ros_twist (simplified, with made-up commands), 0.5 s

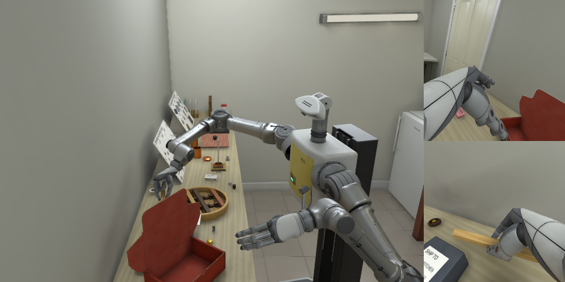R 710 -167 109, 7 53 -84, 100 -9 3, 6, tips 16 35 134, 17 66 135, 7 48 68, -11 46 60. L 479 434 308, 70 -51 -50, -69 -67 -28, 104, tips 9 10 133, 25 -112 135, 6 -113 135, -11 -113 131. Base. Camera 752 1268 948, -18 -91 -37, -98 20 -2

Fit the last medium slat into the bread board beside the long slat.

right_twist: {linear: {x: -0.220, y: -0.066, z: 0.053}, angular: {x: -0.01, y: -0.11, z: 0.22}}
right_gripper: {position: 0.000}
right_thumb: {thumb_x: 0.000, thumb_y: 0.000, thumb_z: 0.000}
right_index: {index_x: 0.000, index_y: 0.000, index_z: 0.000}
right_middle: {middle_x: 0.000, middle_y: 0.000, middle_z: 0.000}
right_ring: {ring_x: 0.000, ring_y: 0.000, ring_z: 0.000}
left_twist: {linear: {x: 0.000, y: 0.000, z: 0.000}, angular: {x: 0.00, y: 0.00, z: 0.00}}
left_gripper: {position: 0.104}
left_thumb: {thumb_x: 0.000, thumb_y: 0.000, thumb_z: 0.000}
left_index: {index_x: 0.000, index_y: 0.000, index_z: 0.000}
left_middle: {middle_x: 0.000, middle_y: 0.000, middle_z: 0.000}
left_ring: {ring_x: 0.000, ring_y: 0.000, ring_z: 0.000}
cmd_vel: {linear: {x: 0.000, y: 0.000}, angular: {z: 0.000}}
